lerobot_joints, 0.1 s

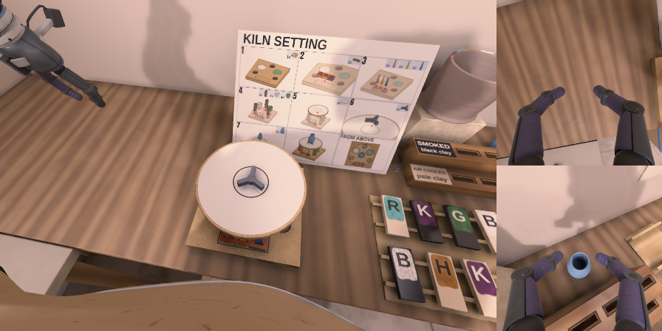R joints 108 52 -125 54 -40 -5 -145, 607 -635 116, 61 -34 -71, -48 -88 1, 52, tips 0 -34 146, 0 34 146. L joints 146 61 -127 107 -81 18 -149, 402 427 188, 25 -4 -97, -18 -98 0, 45, tips 0 31 146, 0 -31 147. Torso joints 441. Base. Camera 97 13 478, 55 10 -83, 18 -98 0
{"right_j1.pos": 107.6, "right_j2.pos": 52.3, "right_j3.pos": -124.7, "right_j4.pos": 53.9, "right_j5.pos": -39.6, "right_j6.pos": -4.6, "right_j7.pos": -144.6, "right_grip.pos": 41, "right_thumb_x.pos": 0.0, "right_thumb_y.pos": -34.2, "right_thumb_z.pos": 145.8, "right_index_x.pos": 0.0, "right_index_y.pos": 34.0, "right_index_z.pos": 146.4, "left_j1.pos": 145.6, "left_j2.pos": 61.5, "left_j3.pos": -127.4, "left_j4.pos": 106.6, "left_j5.pos": -80.9, "left_j6.pos": 17.8, "left_j7.pos": -149.0, "left_grip.pos": 36, "left_thumb_x.pos": 0.0, "left_thumb_y.pos": 30.9, "left_thumb_z.pos": 146.3, "left_index_x.pos": 0.0, "left_index_y.pos": -30.7, "left_index_z.pos": 146.7, "t1.pos": 440.7, "forward.pos": 0.0, "left.pos": 0.0, "turn_left.pos": 0.0}

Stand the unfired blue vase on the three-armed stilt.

{"right_j1.pos": 106.8, "right_j2.pos": 52.2, "right_j3.pos": -124.6, "right_j4.pos": 54.0, "right_j5.pos": -38.6, "right_j6.pos": -5.3, "right_j7.pos": -144.2, "right_grip.pos": 41, "right_thumb_x.pos": 0.0, "right_thumb_y.pos": -35.1, "right_thumb_z.pos": 145.8, "right_index_x.pos": 0.0, "right_index_y.pos": 34.3, "right_index_z.pos": 146.4, "left_j1.pos": 145.6, "left_j2.pos": 61.5, "left_j3.pos": -127.4, "left_j4.pos": 106.6, "left_j5.pos": -80.9, "left_j6.pos": 17.8, "left_j7.pos": -149.0, "left_grip.pos": 36, "left_thumb_x.pos": 0.0, "left_thumb_y.pos": 31.2, "left_thumb_z.pos": 146.5, "left_index_x.pos": 0.0, "left_index_y.pos": -30.7, "left_index_z.pos": 146.8, "t1.pos": 440.7, "forward.pos": 0.0, "left.pos": 0.1, "turn_left.pos": 0.0}
